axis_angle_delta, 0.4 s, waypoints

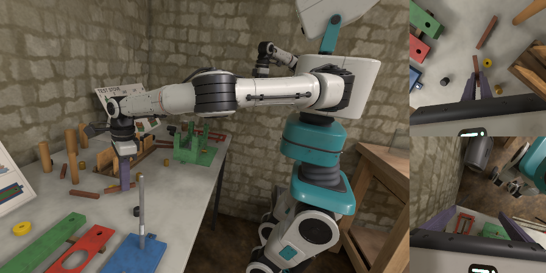R 320 -265 274, 0 0 -100, -38 92 0, 128. L 553 433 33, 1 0 -100, 86 -52 1, 11. Base. Camera 112 835 430, 38 -86 -34, -89 -44 10

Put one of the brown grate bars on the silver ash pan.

right position: 0.0 0.0 0.0
left position: -1.3 -13.5 7.4; rotation: 0.01 0.03 -1.00 16.1; gripper: 0.0
